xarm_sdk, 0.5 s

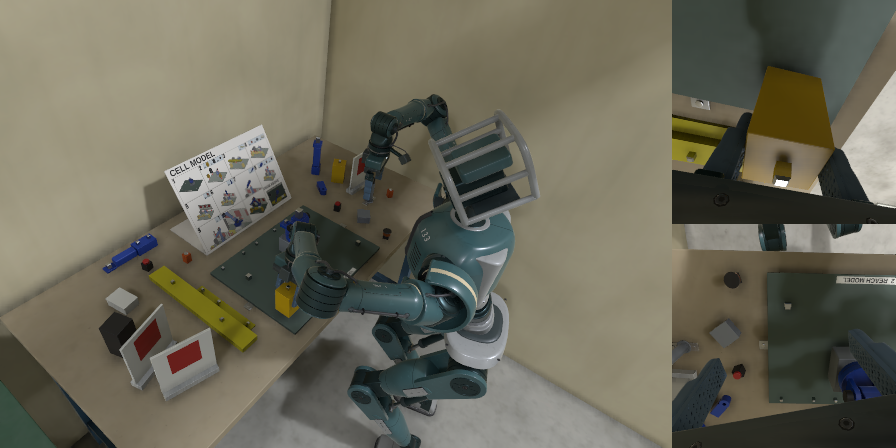R 324 -139 271, 0 0 -100, 0 100 0, 110. L 433 229 81, 7 28 -96, -97 25 0, 52. Base. Camera 100 920 1029, 22 -72 -65, -93 -37 9
right.set_servo_cartesian([323.8, -139.4, 271.2, 179.9, 0.0, 180.0])
right.set_gripper_position(850)
left.set_servo_cartesian([432.8, 229.1, 81.2, 179.9, 16.9, -104.3])
left.set_gripper_position(400)
base.move(0.0, 0.0, 0.0)

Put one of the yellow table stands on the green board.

right.set_servo_cartesian([323.7, -139.4, 271.2, 179.9, 0.0, 180.0])
left.set_servo_cartesian([432.4, 228.8, 69.9, 179.9, 16.9, -104.4])
left.set_gripper_position(363)
